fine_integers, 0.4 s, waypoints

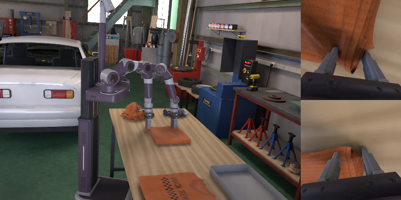R 323 55 837, 6 -14 -99, -37 92 -15, 51. L 527 126 839, 7 -15 -99, -37 91 -17, 58. Base. Camera 589 -2042 1654, -12 96 -27, 99 14 7
32310,5536,83732,-5937,30384,-2288,5054,52716,12568,83854,-6000,30339,-2556,5847,0,0,0

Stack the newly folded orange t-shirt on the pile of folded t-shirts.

32471,5166,83480,-5916,30318,-2687,4351,52877,12211,83656,-5991,30291,-2975,5028,-6,7,-1
